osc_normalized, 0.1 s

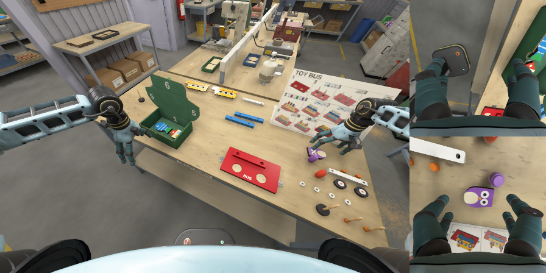R 474 -559 928, -1 1 -100, 25 97 0, 98, tips 18 -57 131, 19 57 131, -19 57 131, -19 -56 131. L 433 267 991, 0 0 -100, 97 -23 0, 112, tips 19 66 131, 19 -66 131, -19 -66 131, -19 66 131. Base. Head 0 52. Camera 129 -1 1444, 62 0 -79, 0 -100 0

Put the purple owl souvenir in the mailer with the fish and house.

[0.003, -0.003, -0.083, -0.003, -0.003, -0.005, -0.74, 0.000, 0.000, 0.000, 0.000, 0.000, 0.000, 0.000, 0.000, 0.000, 0.000, 0.000, 0.000, 0.000, 0.000, 0.000, 0.000, 0.000, 0.000, -1.00, 0.000, 0.000, 0.000, 0.000, 0.000, 0.000, 0.000, 0.000, 0.000, 0.000, 0.000, 0.000, 0.000, 0.000, 0.000, 0.000, 0.000]
